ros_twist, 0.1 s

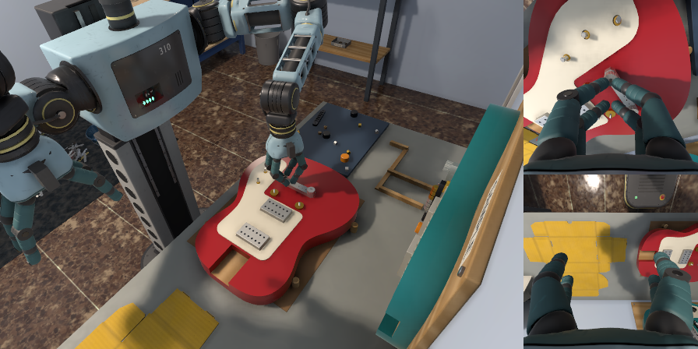R 353 -361 321, 0 0 -100, 0 100 0, 112, tips 19 -66 131, 19 66 131, -19 66 131, -19 -66 131. L 434 70 82, 8 -4 -100, 53 85 1, 3, tips 18 9 132, 19 -10 132, -19 -9 131, -19 9 131. Base. Camera 776 -415 684, -47 53 -71, 80 60 -7

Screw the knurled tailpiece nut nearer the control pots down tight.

right_twist: {linear: {x: 0.000, y: 0.000, z: 0.000}, angular: {x: 0.00, y: 0.00, z: 0.00}}
right_gripper: {position: 0.112}
right_thumb: {thumb_x: 0.000, thumb_y: 0.000, thumb_z: 0.000}
right_index: {index_x: 0.000, index_y: 0.000, index_z: 0.000}
right_middle: {middle_x: 0.000, middle_y: 0.000, middle_z: 0.000}
right_ring: {ring_x: 0.000, ring_y: 0.000, ring_z: 0.000}
left_twist: {linear: {x: -0.029, y: -0.018, z: -0.001}, angular: {x: 0.01, y: 0.00, z: -1.92}}
left_gripper: {position: 0.000}
left_thumb: {thumb_x: 0.000, thumb_y: 0.000, thumb_z: 0.000}
left_index: {index_x: 0.000, index_y: 0.000, index_z: 0.000}
left_middle: {middle_x: 0.000, middle_y: 0.000, middle_z: 0.000}
left_ring: {ring_x: 0.000, ring_y: 0.000, ring_z: 0.000}
cmd_vel: {linear: {x: 0.000, y: 0.000}, angular: {z: 0.00}}
